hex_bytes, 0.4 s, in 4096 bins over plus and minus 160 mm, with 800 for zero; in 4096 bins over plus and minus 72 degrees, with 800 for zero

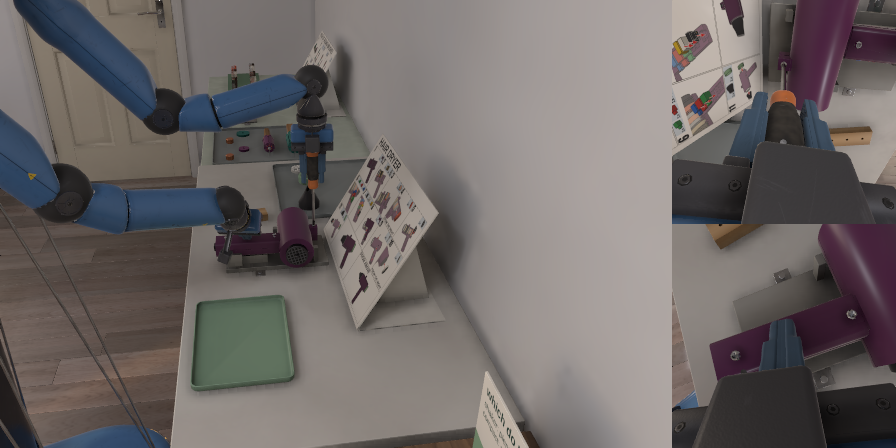R -204 713 1226, 4 70 72, 100 0 -6, 0. L -50 597 1291, 0 100 -1, -100 0 -5, 30. Base. Camera 802, 0 49 87, 100 -1 0

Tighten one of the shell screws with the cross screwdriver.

800800800800800800FFF7F68028017F67F8D8AFFF800800800
